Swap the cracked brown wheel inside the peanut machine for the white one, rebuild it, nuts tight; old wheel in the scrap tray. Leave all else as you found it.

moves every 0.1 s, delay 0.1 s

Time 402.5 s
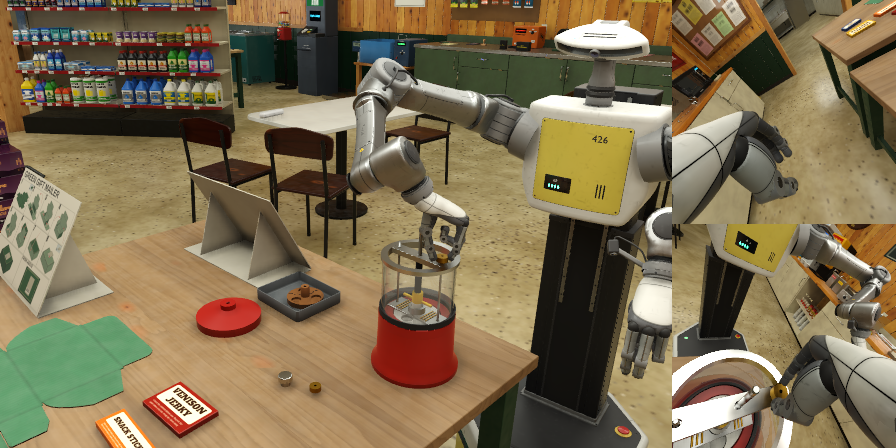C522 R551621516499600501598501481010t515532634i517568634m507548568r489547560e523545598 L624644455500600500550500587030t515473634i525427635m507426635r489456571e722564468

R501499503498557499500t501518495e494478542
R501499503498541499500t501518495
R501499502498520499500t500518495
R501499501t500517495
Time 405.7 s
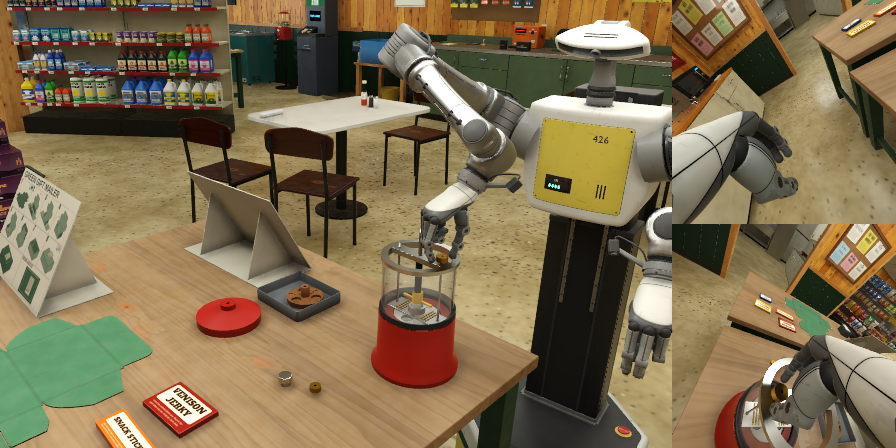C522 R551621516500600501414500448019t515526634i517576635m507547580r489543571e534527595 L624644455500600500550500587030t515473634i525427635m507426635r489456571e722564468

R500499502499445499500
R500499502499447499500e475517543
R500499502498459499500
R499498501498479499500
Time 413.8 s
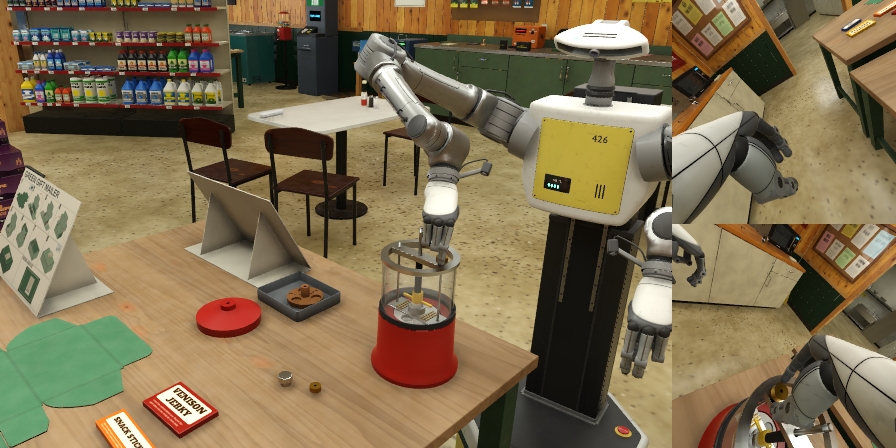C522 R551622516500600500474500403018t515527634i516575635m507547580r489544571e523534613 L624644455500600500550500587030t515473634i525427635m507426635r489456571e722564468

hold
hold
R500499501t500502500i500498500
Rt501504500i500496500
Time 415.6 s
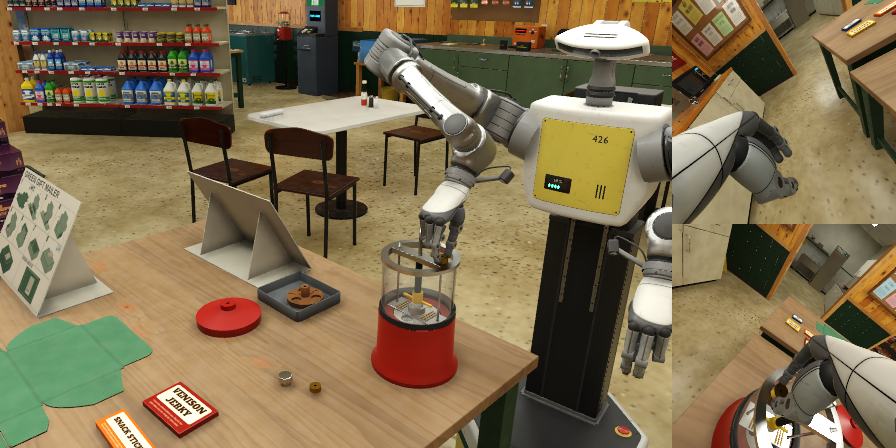C522 R551621516501600499414501449009t516533634i517568635m507547573r489544564e532530596 L624644455500600500550500587030t515473634i525427635m507426635r489456571e722564468

R500499501501557501500t501516495m500500497r500501497
R500499502501557501500t501517495m500500497r500501498
R500499502501557501500t501517495m500501497e522514460
R500499502501557501500t501517495r500502499
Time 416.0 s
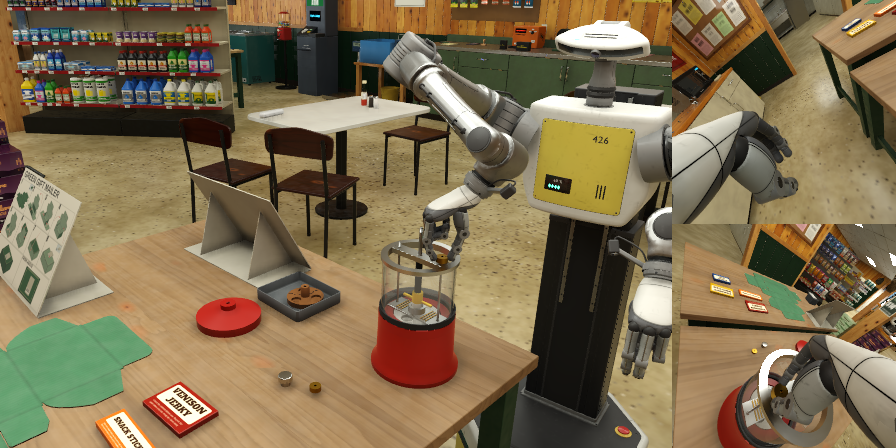C522 R551621516500600499404500526009t516533634i517568635m507548569r489545561e541533579 L624644455500600500550500587030t515473634i525427635m507426635r489456571e722564468

R501499502501557500500t502517495
R501500502500557500500t502517495e508523477
R500500502500557500500t501516495
R501499502500556500500t502516495e500522488
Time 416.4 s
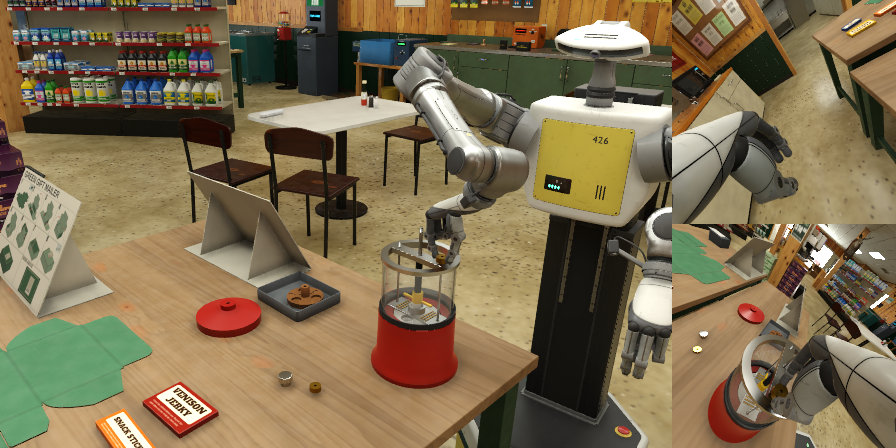C522 R551621516499600500453500588009t516533634i517568635m507548568r489547560e544541570 L624644455500600500550500587030t515473634i525427635m507426635r489456571e722564468

R501499502500556500500t502516495
R501499502500555500500t502516495
R501499503499556499500t502516495
R501499503499556499500t502516495
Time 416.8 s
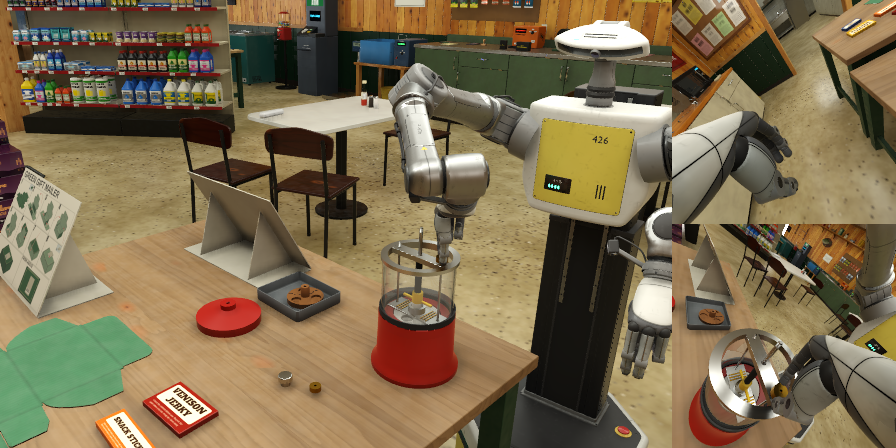C522 R551621517499600500531500595009t516533634i517568635m507548568r489547560e540549571 L624644455500600500550500587030t515473634i525427635m507426635r489456571e722564468

R501499502499556499500t502516495e477511522
R501499502500556499500t502517495
R501499502499556500500
R501499502499556500500
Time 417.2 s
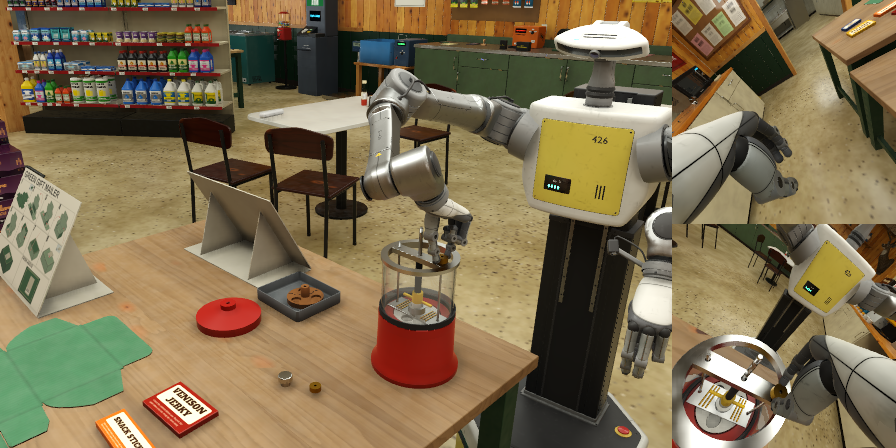C522 R551621517499600501590500544010t516532634i517567635m507548568r489547560e530551583 L624644455500600500550500587030t515473634i525427635m507426635r489456571e722564468

R501499502499556499500e476494546
R501499502498556499500
R501499501498556500500
R501499501498556500500e492480543
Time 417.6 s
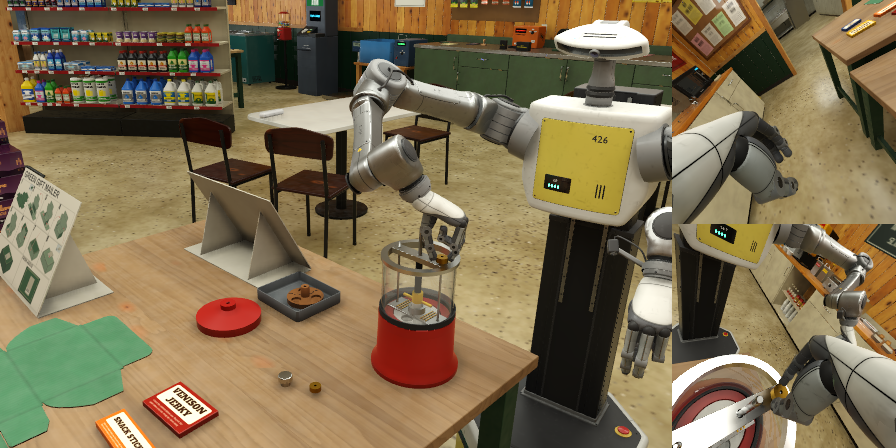C522 R551621517500600502594501466010t515532634i517567635m507548568r489547560e522546602 L624644455500600500550500587030t515473634i525427635m507426635r489456571e722564468

R501499502498546500500
R501499502498525500500
hold
R501499501499500500500
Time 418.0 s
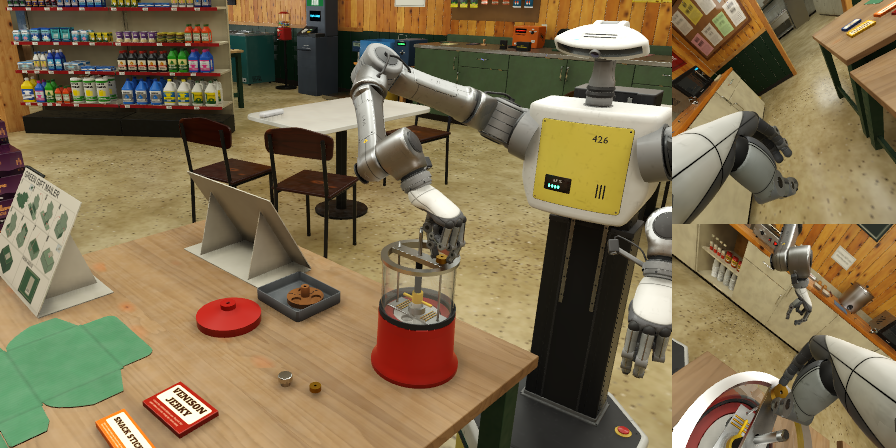C522 R551621517501600501572500430010t516532634i517567635m507548568r489547560e521540611 L624644455500600500550500587030t515473634i525427635m507426635r489456571e722564468

hold
Rt502510498i501492498
R501499502500497500500t500501500i500499500
R501499501500486500500t500499500i500501500
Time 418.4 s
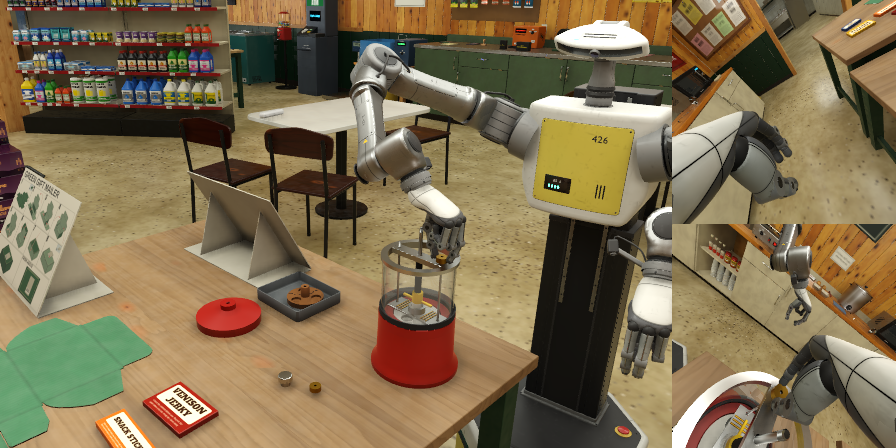C522 R551621517501600500573500431011t515531634i517568636m507548568r489547560e521540611 L624644455500600500550500587030t515473634i525427635m507426635r489456571e722564468

R501500501500467501500
R500500501500451501500t500500499i500501500
R500500501500444500500t500499500
R500500500501443500500t499496500i500504500e517518448
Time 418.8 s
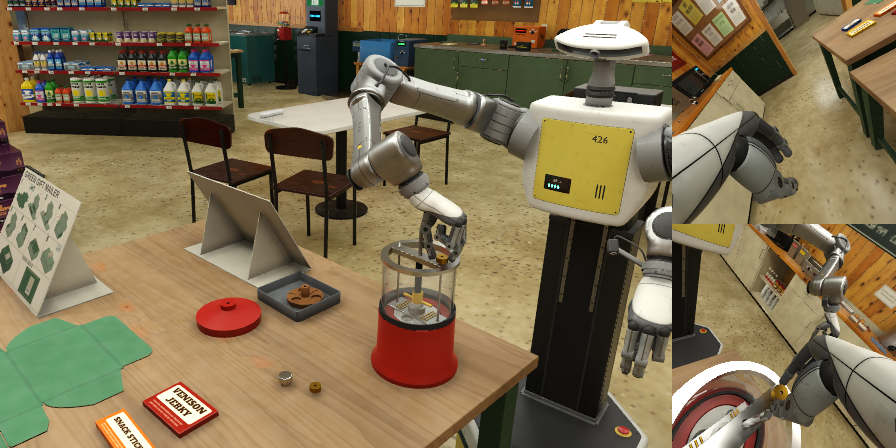C522 R551621517500600499599500484013t515530634i517570636m507548568r489547560e522548599 L624644455500600500550500587030t515473634i525427635m507426635r489456571e722564468

R501500501501444500500i500505500m500499505r500498505
R501499501501444501500i500505500m500498508r500497507
R501499502501443501500i500502500m499498508r500497507
R501499501501443501500m499500507r500499506e532500456
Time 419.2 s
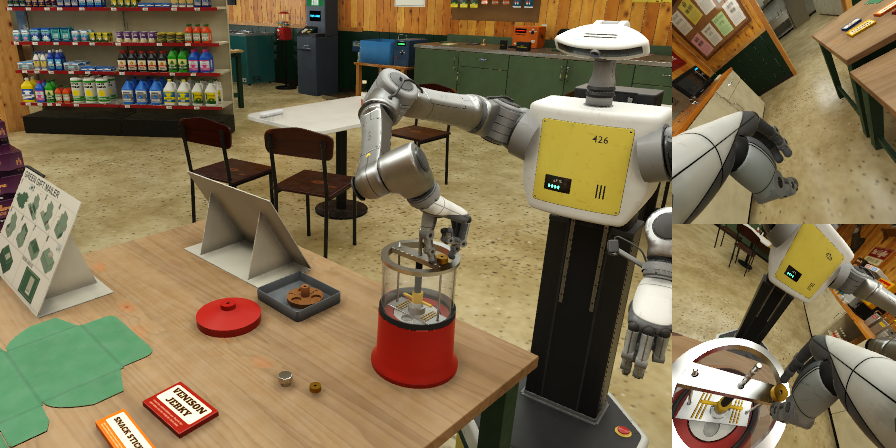C522 R551621517501600499581500559019t515526634i517575636m507546575r489544567e531552581 L624644455500600500550500587030t515473634i525427635m507426635r489456571e722564468

R501499501502443502500
R500498501501444502500i499500500m500500502r500500503
R500498502501443502500m500501502
R500499502501444502500
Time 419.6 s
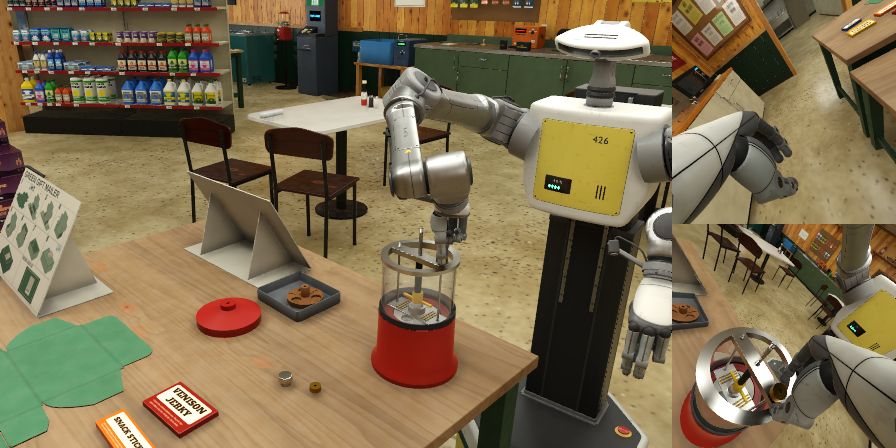C522 R551621516501600499524500597019t514526634i516575636m507546579r489544571e539549572 L624644455500600500550500587030t515473634i525427635m507426635r489456571e722564468

R500499502501444502500e517479493
R499499501500443501500
R499498501500443501500
R500498501500443501500
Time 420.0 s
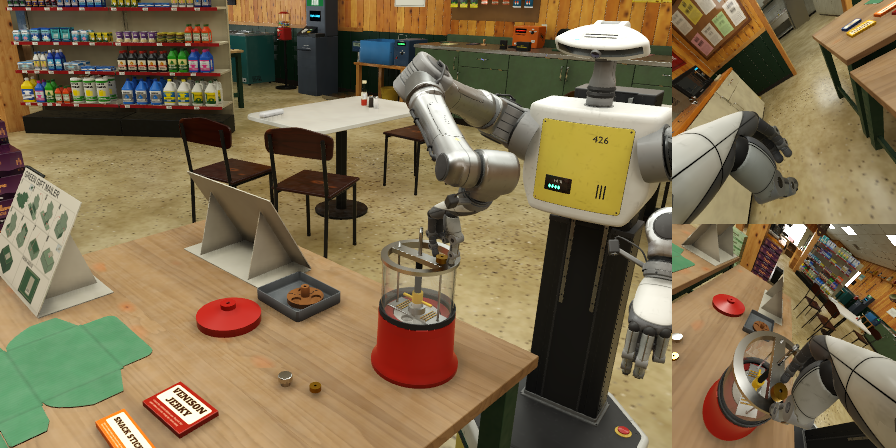C522 R551622517500600500439500579019t514526634i516576636m507547580r489544571e544539571 L624644455500600500550500587030t515473634i525427635m507426635r489456571e722564468

R500498501500443501500e497477518
R500498501500444501500
R500498502500444501500
R500499502500444500500
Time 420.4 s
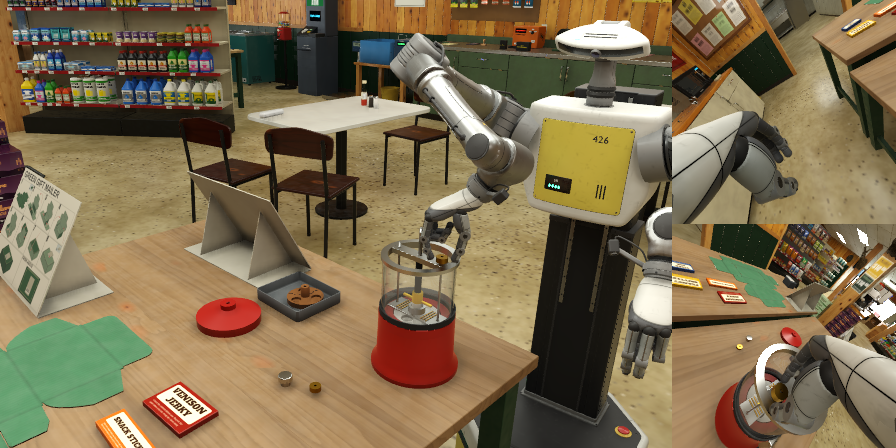C522 R551621516500600500401500512019t514526634i516576636m507547580r489544571e541530581 L624644455500600500550500587030t515473634i525427635m507426635r489456571e722564468

R500499502499443500500e477493540
R499499501499444500500
R500498502499444500500
R500499502500444499500
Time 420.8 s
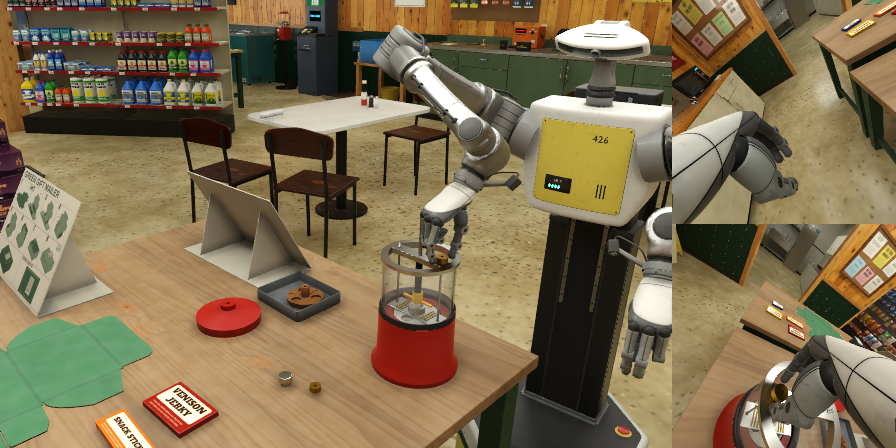C522 R551621516500600501422500437019t514526634i516576636m507547580r489544571e531529598 L624644455500600500550500587030t515473634i525427635m507426635r489456571e722564468

R500500502500445499500e474516545
R499499502499453499500
R499498501498473499500
hold
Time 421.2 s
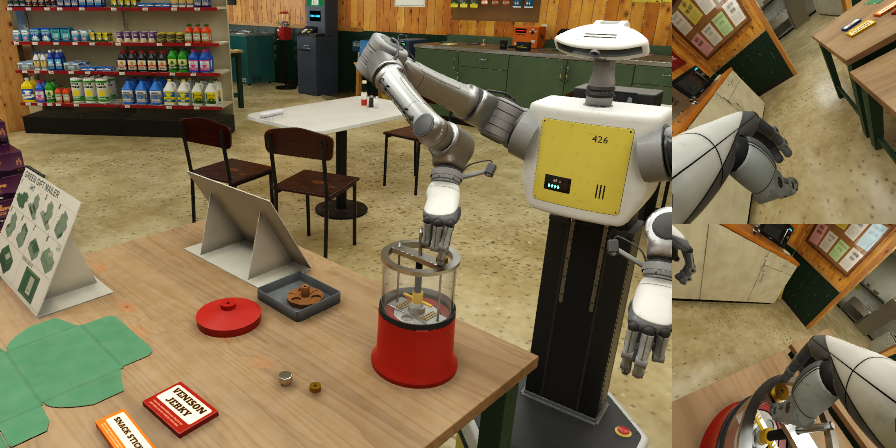C522 R551621517499600501473500404019t514526634i516576636m507547580r489544571e523534612 L624644455500600500550500587030t515473634i525427635m507426635r489456571e722564468

hold
hold
hold
Rt500502500i500498500
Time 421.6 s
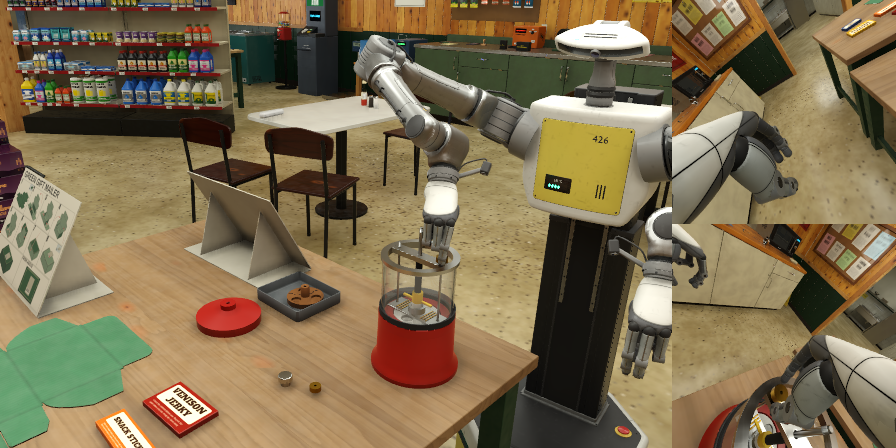C522 R551621516500600500474500403019t514526634i516576636m507547580r489544571e523535613 L624644455500600500550500587030t515473634i525427635m507426635r489456571e722564468

Rt501505500i500494500
Rt501506500
Rt501505500i500494500
Rt501504500i501495500
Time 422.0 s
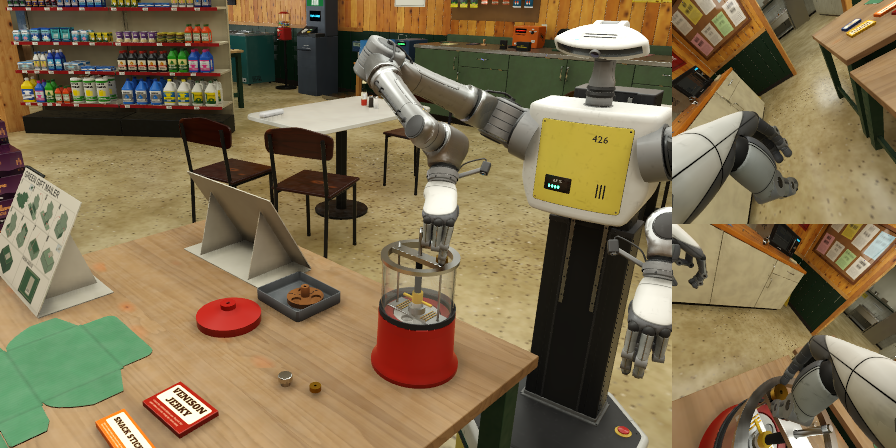C522 R551621516500600500474500403012t515530635i516570636m507547580r489544571e523535613 L624644455500600500550500587030t515473634i525427635m507426635r489456571e722564468

Rt500503499i500495499
Rt501510497i502490497m500500497r500500498
Rt501516495i502484494r500500497
R501500502500501500500t501517495m500500496r500500497
R501500502500518500500t501518495i502483495m500500497r500500497e505498486
R501500502500539500500t502517495i503483495m500500497r500500497
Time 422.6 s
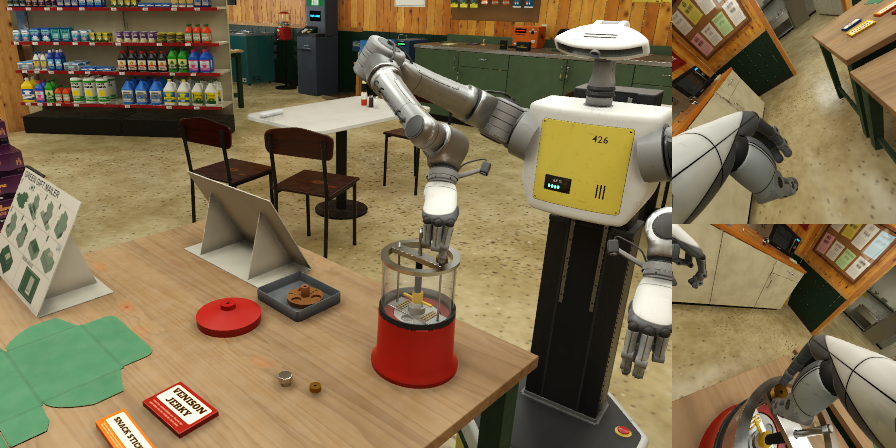C522 R551622516500600500472500404009t516532634i516568635m507548577r489544568e524534612 L624644455500600500550500587030t515473634i525427635m507426635r489456571e722564468

R501500501500553500500t501516495m500500497r500500497
R501500501500557501500t501516495i503482494m500500497r500500497
R501500501500557501500t501516495m500500497r500501497e529494447
R500500501501557501500t501516495m500500497r500501497
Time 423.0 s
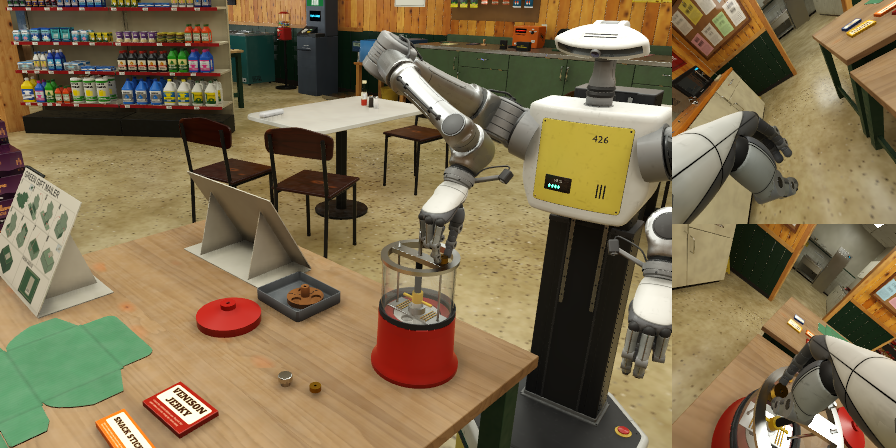C522 R551622517501600499415501447009t516533634i517568636m507548573r489544564e532531594 L624644455500600500550500587030t515473634i525427635m507426635r489456571e722564468

R500500501501557501500t501516495m500500497r500501497
R501500502501557501500t501517495m500500497
R501500502501557501500t501517495m500501497r500501498
R501500502501557501500t501517495r499502499e516520467
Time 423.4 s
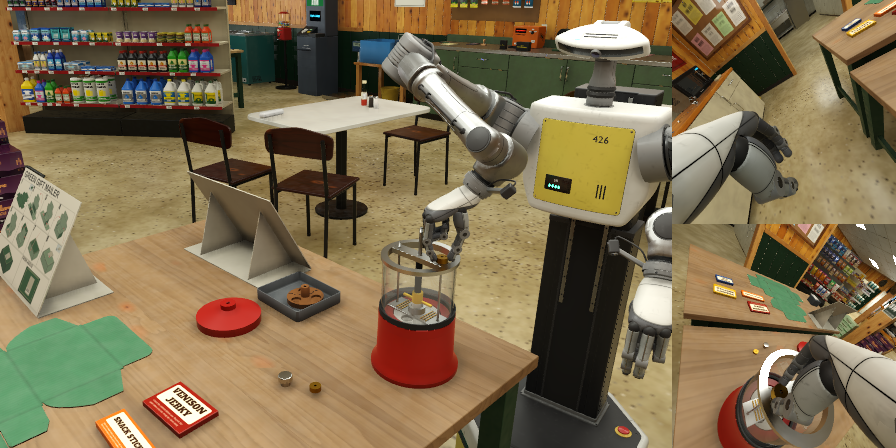C522 R551622517500600499403500524009t516533634i517568635m507548569r489545561e541534578 L624644455500600500550500587030t515473634i525427635m507426635r489456571e721564468

R501500502501557500500t501517495
R501500502500557500500t501517495e510519478
R501500502500557500500t501516495e510513483
R501499502500557500500t501517495
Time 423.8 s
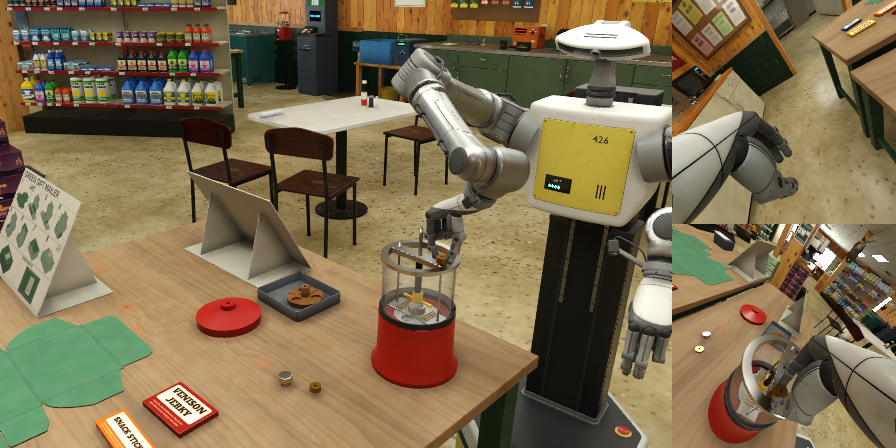C522 R551622517499600500442500582010t516532634i517568635m507549568r489547560e544540571 L624644455500600500550500587030t515473634i525427635m507426635r489456571e722564468

R501500502500557499500t501517495e493521496
R500500502499556499500t501517495
R501500502499556499500t501517495
R501500502499556499500t501517495
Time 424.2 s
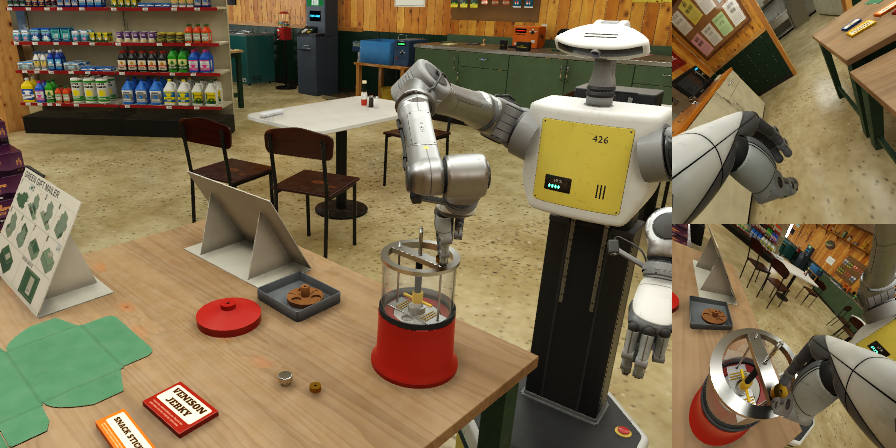C522 R551622517499600500528500596010t516532634i517568635m507549568r488547560e540547571 L624644455500600500550500587030t515473634i525427635m507426635r489456571e722564468

R501500502500556499500t501517495
R501500502499557499500t501517495
R501500502499557499500t502517495
R500500502499557499500t502517495i502484495
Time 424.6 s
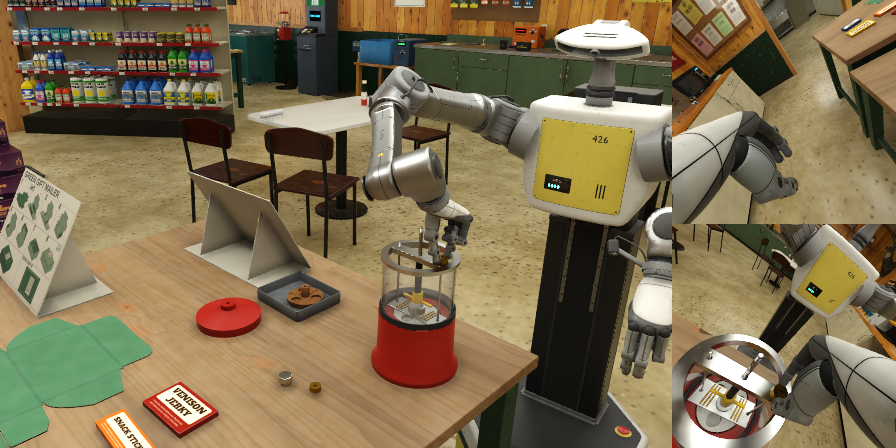C522 R551622517499600501589500546010t515532634i517567635m507549568r488547560e529549585 L624644455500600500550500587030t515473634i525427635m507426635r489456571e722564468

R500500502499556499500t502518495
R500500502498556500500t502518495e482488548
R501500502498557500500t502518495
R501499502498556500500t502518495
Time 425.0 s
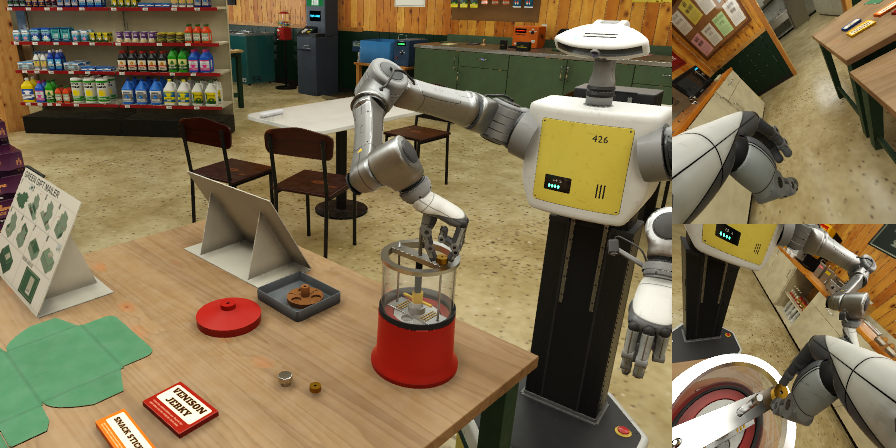C522 R551622517499600502595501469010t515532634i517567635m507549567r488547560e522544604 L624644455500600500550500587030t515473634i525427635m507426635r489456571e722564468

R500499502498538499500t502518495
R501499502498516499500t502518495
Rt502517495
R501500502t502516495
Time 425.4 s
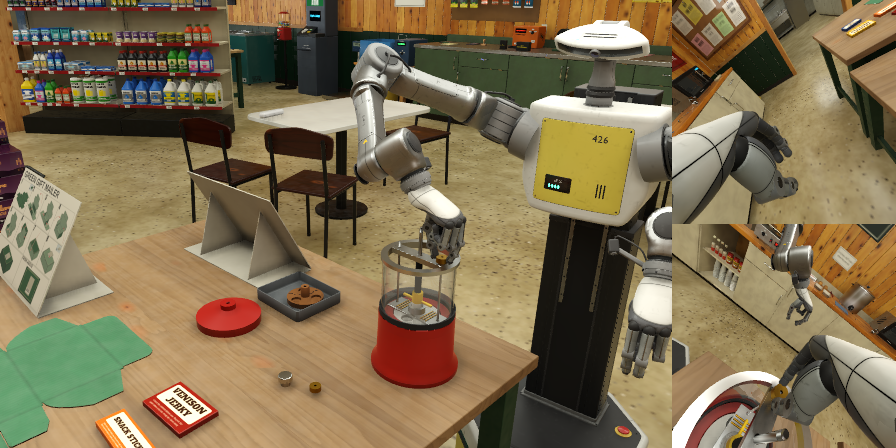C522 R551622517501600501572500430010t515532634i516567636m507549567r488547560e521539611 L624644455500600500550500587030t515473634i525427635m507426635r489456571e722564468

Rt501514496i502487496
Rt501506499i501494499
R501500502500495500500t500499500i500501500
R501500502500479501500e500511484
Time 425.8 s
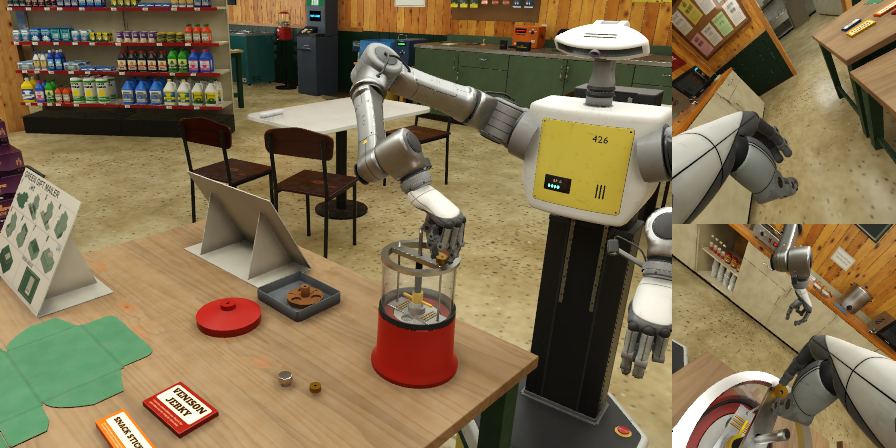C522 R551622517501600500572500431011t515532634i516568636m507549567r488547560e521540611 L624644455500600500550500587030t515473634i525427635m507426635r489456571e722564468

R501500501500459501500t500499500
R500500500500447500500t500499500i500500499
R500500500500444500500t500498500i500502500
R501499500501443500500t499494500i500506500m500500502r500499502e520516446
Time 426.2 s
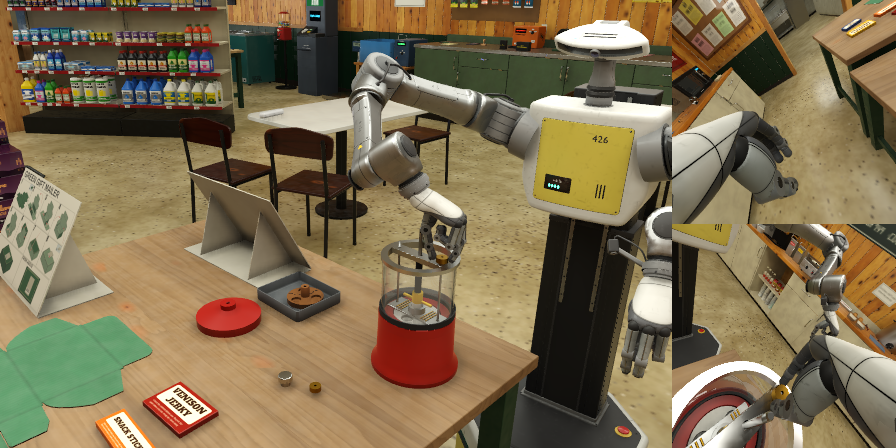C522 R551622517500600500596500472013t515530634i516570636m507549567r488547560e522546602 L624644455500600500550500587030t515473634i525427635m507426635r489456571e722564468

R501499501501444500500t499496500i500506500m500499505r501498506
R501498501501444501500t500498500i500504500m500497506r501497507
R501499501501444501500i500501500m500498508r500498507
R501498501501443502500m500500507r500499505e532498458
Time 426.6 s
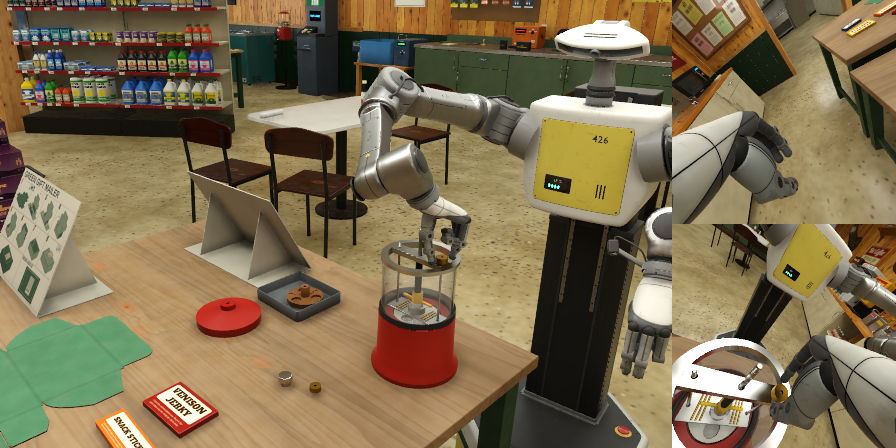C522 R551622517501600499582500557019t514526634i516576636m507547573r489544566e532551579 L624644455500600500550500587030t515473634i525427635m507426635r489456571e722564468

R500499501501443502500m500501506
R500498501501443502500m500500502r500500502
R500498501501443501500m500500502
R500498501500444501500e519481489
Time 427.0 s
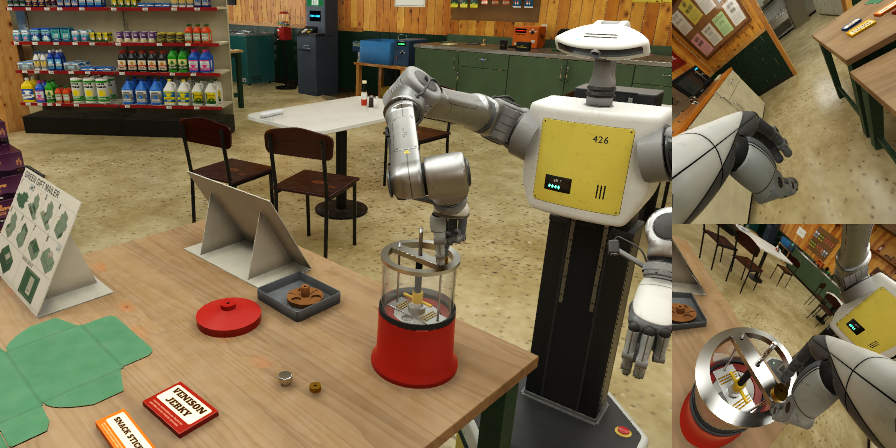C522 R551622517501600500516500599019t515526634i516576636m507547579r489543571e542547570 L624644455500600500550500587030t515473634i525427635m507426635r489456571e722564468

R500499501500444501500
R500498502500443502500
R500498501500443502500
R500498501500443501500
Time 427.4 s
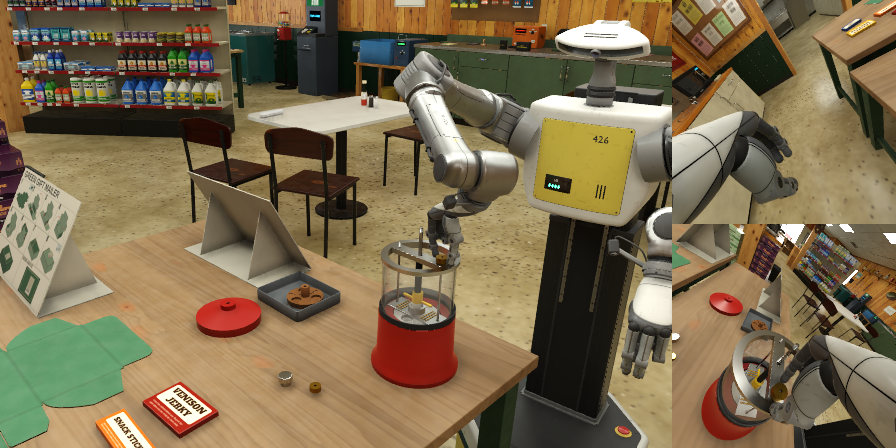C522 R551622517500600500440500580019t515526634i516576636m507547580r489543571e545537572 L624644455500600500550500587030t515473634i525427635m507426635r489456571e722564468

R500498501500444501500e496478520
R500498501499444500500
R500498501499444500500
R500498501499444500500
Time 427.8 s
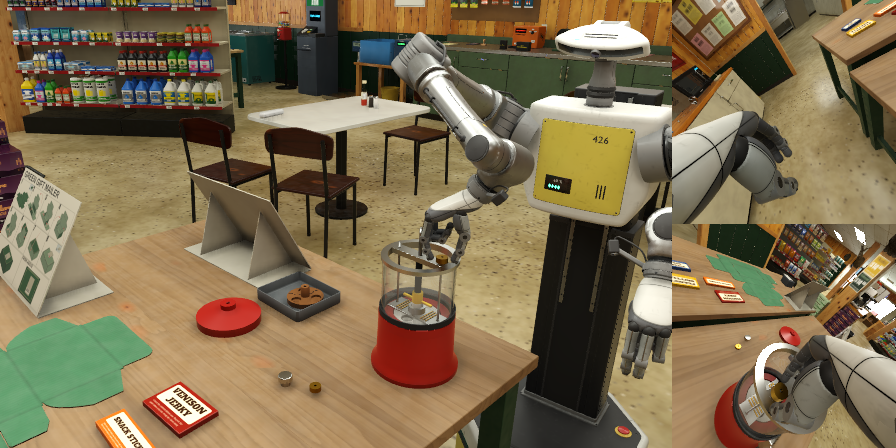C522 R551622517500600500401500513019t515526634i516576636m507547580r489543571e541530582 L624644455500600500550500587030t515473634i525427635m507426635r489456571e722564468

R500498501499443500500e477494541
R500499501499443500500
R501499502499444500500
R500499502499445499500e473512546
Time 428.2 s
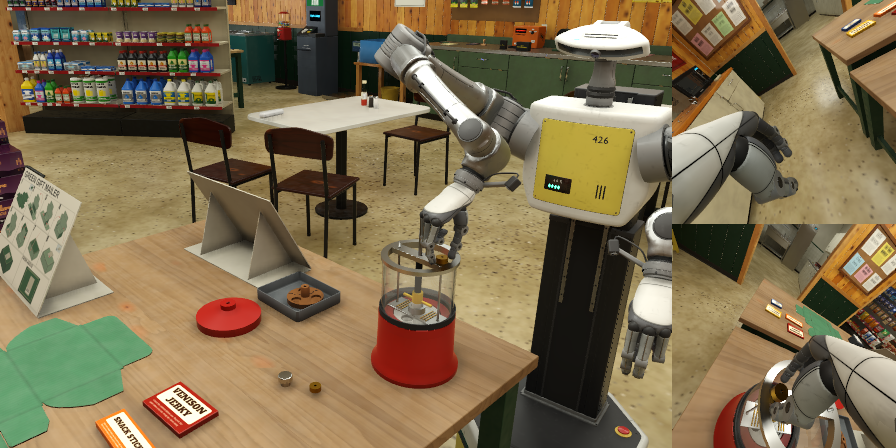C522 R551622516500600501421500438019t515526634i516576636m507547580r489543571e531529600 L624644455500600500550500587030t515473634i525427635m507426635r489456571e722564468

R500499502499447499500
R500498502498461499500
R499498501498481499500
hold
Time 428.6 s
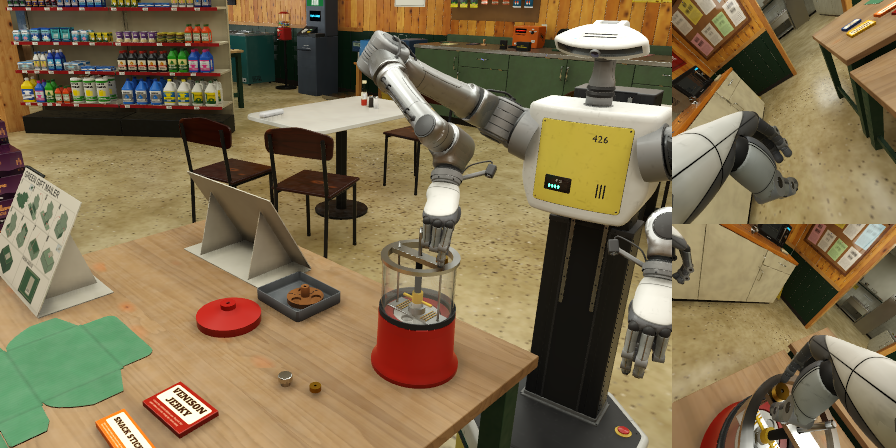C522 R551622517499600500473500404019t515526634i516576636m507547580r489543571e524533612 L624644455500600500550500587030t515473634i525427635m507426635r489456571e722564468

hold
hold
hold
Rt500501500i500499500
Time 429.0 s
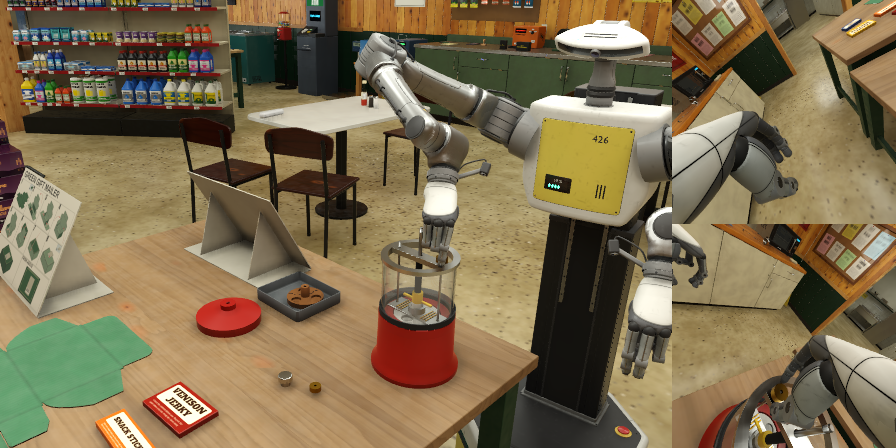C522 R551622516500600500474500403019t515526634i516576636m507547580r489543571e524534613 L624644455500600500550500587030t515473634i525427635m507426635r489456571e722564468

Rt501504500i500496500
Rt501505500i500495500
Rt501505500i500494500
Rt501504500i500494500
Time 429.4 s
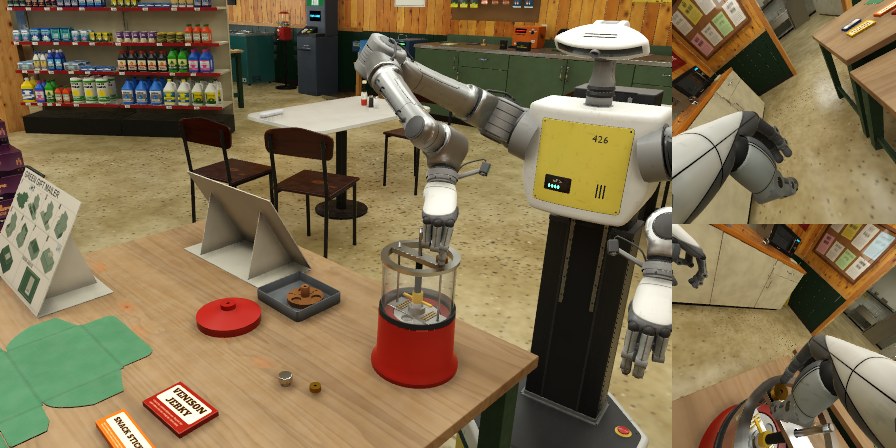C522 R551622516500600500474500403013t515530634i517572636m507547580r489543571e524534613 L624644455500600500550500587030t515473634i525427635m507426635r489456571e722564468

Rt500502500i500498500
Rt500505498i500494498m500500499
Rt501512496i502488496m500500497r500500497
Rt502518494i503482494m500500496
R501499502500512500500t501517495r500500497
R502499502500530500500t501518495m500500497r500500497
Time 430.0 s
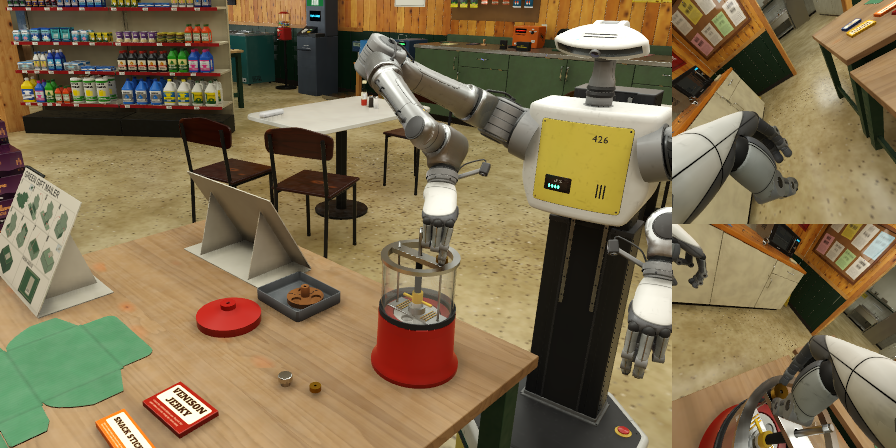C522 R551622517500600500473500404009t516532634i517568635m507547577r489544568e524533612 L624644455500600500550500587030t515473634i525427635m507426635r489456571e722564468

R502499501500544500500t501517495i502483494m500500497r500500497
R502499501500549501500t501517495m500500497r500500497e524487457
R501499501500549501500t501517495m500500497r500501497
R501499501501549501500t501517495m500500497r500501497
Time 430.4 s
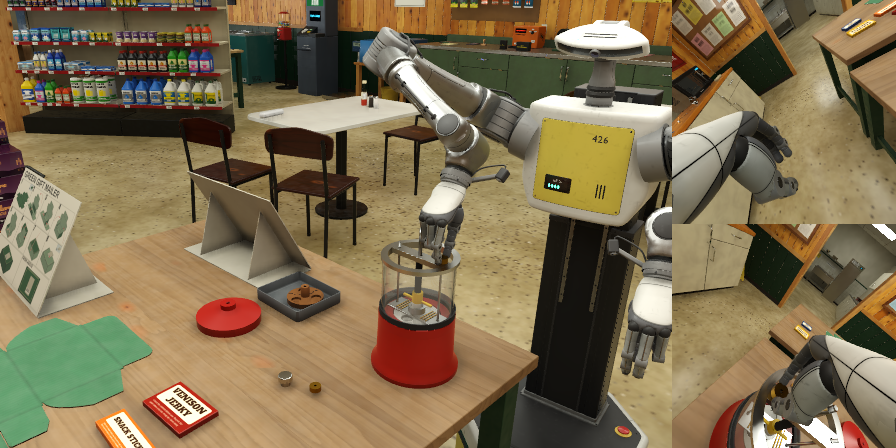C522 R551622517501600499423500436009t516533634i516568635m507547574r489544565e532528597 L624644455500600500550500587030t515473634i525427635m507426635r489456571e722564468

R501499501501549501500t501517495m500500497r500501497e526500455
R501499501501549501500t501517495m500500497
R501499502501549501500t501517495m500500497r500501498
R501499502500549501500t501517495m500501498
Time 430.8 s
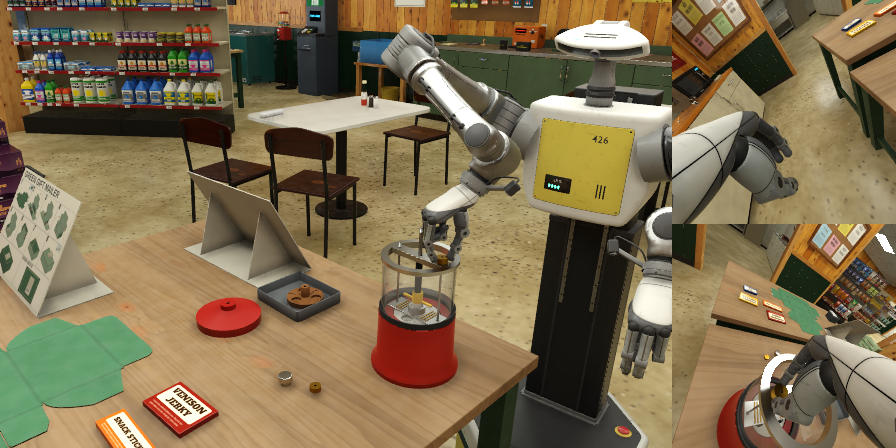C522 R551622516500600499400500499009t516533634i516568635m507547570r489545562e541529582 L624644455500600500550500587030t515473634i525427635m507426635r489456571e722564468

R501499502500544500500t501517495r500502499
R501499502500536500500t501517495m500501499
R501499502501530500500t501516495
R501499502501527500500t501517495e507510486
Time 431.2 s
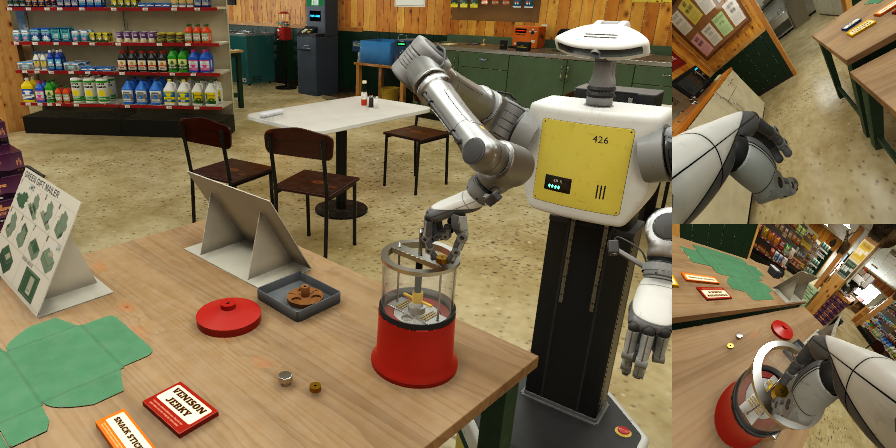C522 R551622517500600499416500554009t516533634i516568635m507548568r489547560e544535574 L624644455500600500550500587030t515473634i525427635m507426635r489456571e722564468

R501499502500527500500t501517495
R501499502500527500500t501517495
R500499502500527500500t501516495
R501499502500527500500t501517495
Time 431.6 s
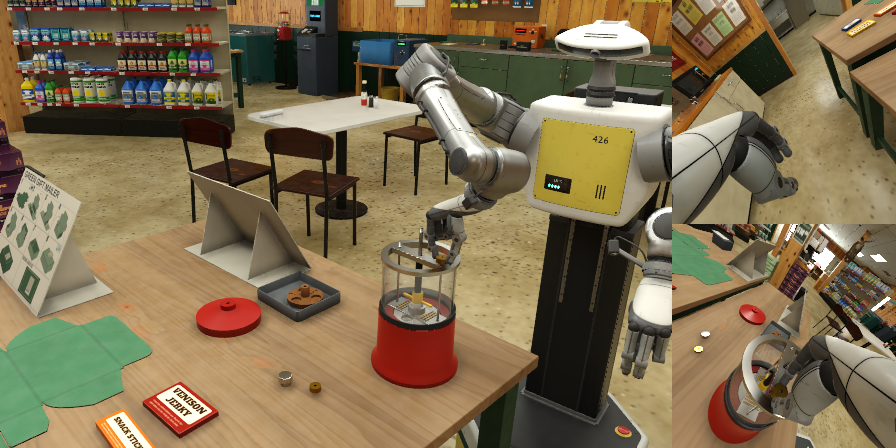C522 R551622517499600500442499582009t516533634i517568635m507548568r489547560e546539570 L624644455500600500550500587030t515473634i525427635m507426635r489456571e722564468

R501499502500527500500t501517495
R501499502500527499500t501517495
R501499502499527499500t501517494
R501499502499527500500t501517494
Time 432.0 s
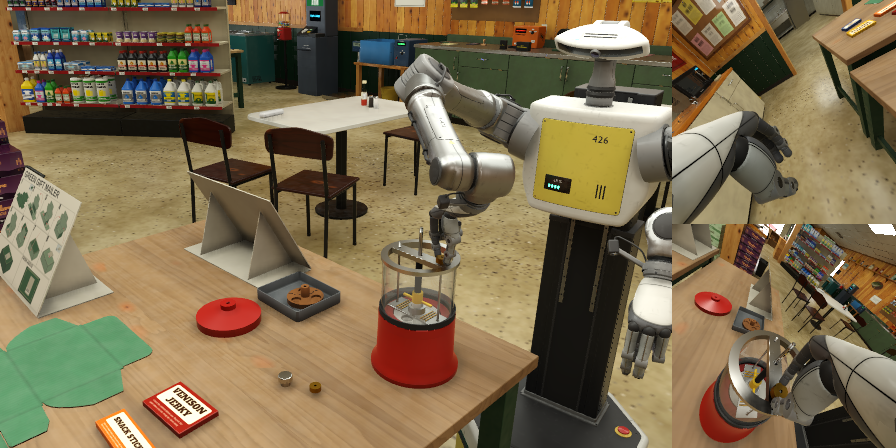C522 R551622517500600501477499597009t516533634i517568635m507548568r489547560e544544569 L624644455500600500550500587030t515473634i525427635m507426635r489456571e722564468

R501499502500527500500t501517495
R501499502500527500500t501517495
R501499502500527500500t501518495
R501499502499527499500t501518495
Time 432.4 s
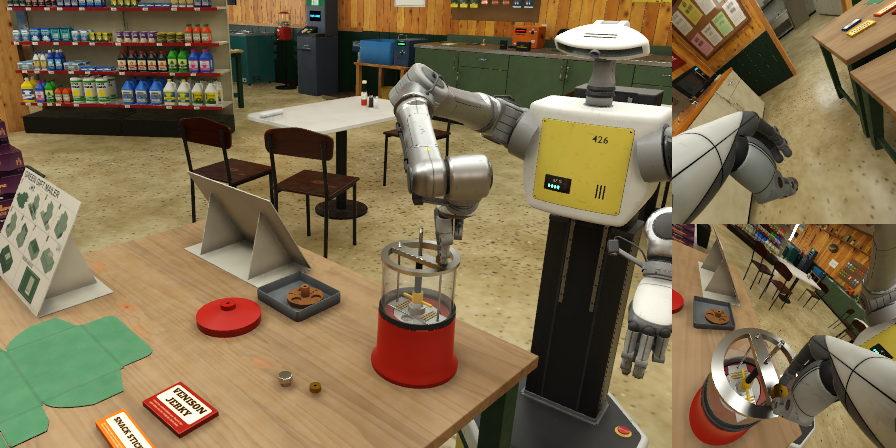C522 R551622517499600501515499599010t516532634i517568635m507548568r489547560e541548570 L624644455500600500550500587030t515473634i525427635m507426635r489456571e722564468

R501499502499526499500t501518495e492508505
R500499502500527500500t501518495
R501499501500527500500t501519494
R501499501499527499500t501519494
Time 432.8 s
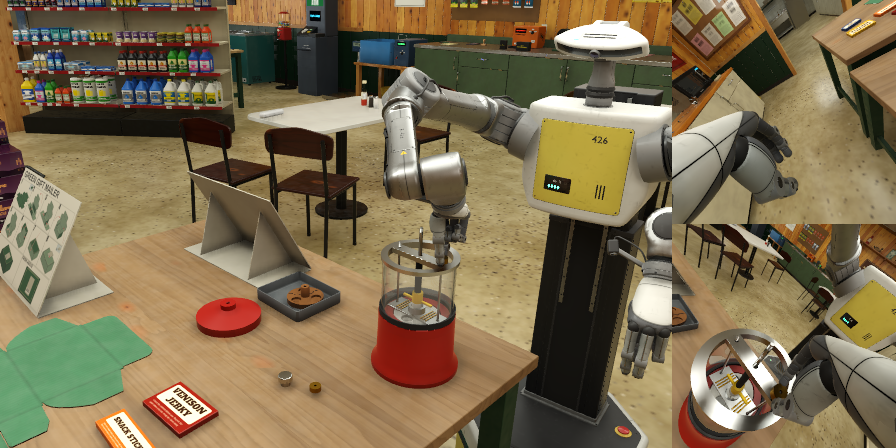C522 R551622517499600501551499586010t515531634i517567635m507548568r489547560e537550574 L624644455500600500550500587030t515473634i525427635m507426635r489456571e722564468

R500499502499520499500t501519494i502484495
R499499503500510500500t501519494
R499499503500503500500t501518494
Rt501519494
